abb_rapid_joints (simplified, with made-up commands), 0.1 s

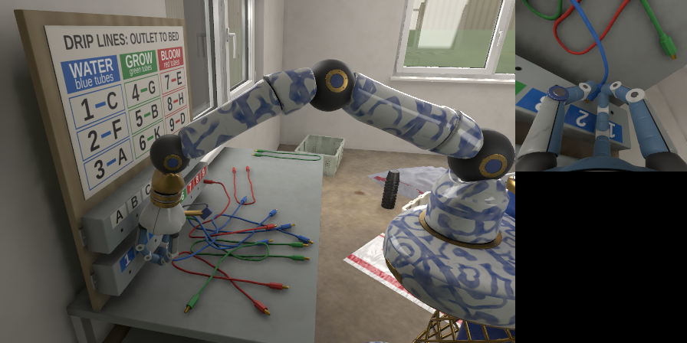R joints 17 61 23 60 -30 52 -62, 716 -82 68, 20 -8 -98, 32 95 -1, 5, tips 0 -16 146, 7 4 146, -3 6 143. Torso joints 513. Base. Camera 608 530 529, -16 -90 -40, -98 18 0
MoveAbsJ [16.7,61.0,22.8,59.5,-29.6,52.3,-62.4], v10, fine, tool0;
g_MoveTo 4.5;
Set_thumb [0.0,-15.9,146.2];
Set_index [7.1,4.2,145.6];
Set_middle [-3.2,5.9,142.9];
Set_torso [512.9];
Set_base [0.0,0.0,0.0];

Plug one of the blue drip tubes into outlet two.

MoveAbsJ [16.9,58.6,22.2,64.9,-33.9,44.8,-58.0], v300, fine, tool0;
g_MoveTo 15.4;
Set_thumb [0.0,7.2,133.1];
Set_index [-19.4,-11.5,123.5];
Set_middle [15.1,-9.0,126.1];
Set_base [-0.2,0.1,0.0];
